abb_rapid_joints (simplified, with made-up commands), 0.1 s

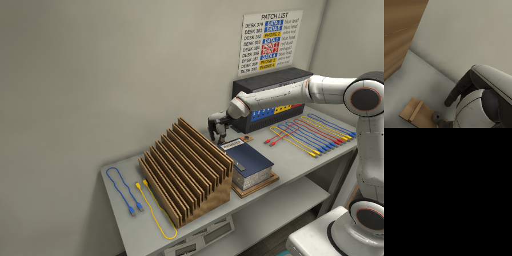R joints -17 15 103 -28 30 22, 685 176 48, 2 0 -100, 100 5 2, 17, tips 21 40 176, 21 94 178, 9 62 105, -14 57 93, -30 55 85. Torso joints 345. Base. Camera -99 695 705, 76 -37 -53, -45 -89 -1
MoveAbsJ [-16.9,14.8,103.4,-28.3,29.8,22.2], v10, fine, tool0;
g_MoveTo 16.8;
Set_thumb [20.9,40.0,176.1];
Set_index [21.5,94.2,178.3];
Set_middle [9.2,62.1,105.2];
Set_ring [-13.7,57.1,93.4];
Set_little [-30.0,55.0,84.6];
Set_torso [344.6];
Set_base [0.0,0.0,0.0];

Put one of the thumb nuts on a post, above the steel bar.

MoveAbsJ [-14.2,16.9,100.2,-23.9,30.4,15.7], v200, fine, tool0;
g_MoveTo 16.6;
Set_thumb [21.1,40.3,176.1];
Set_index [21.2,93.8,178.2];
Set_middle [9.2,61.6,104.7];
Set_ring [-13.7,57.9,93.1];
Set_little [-30.3,55.4,84.1];
Set_base [0.0,0.2,0.0];
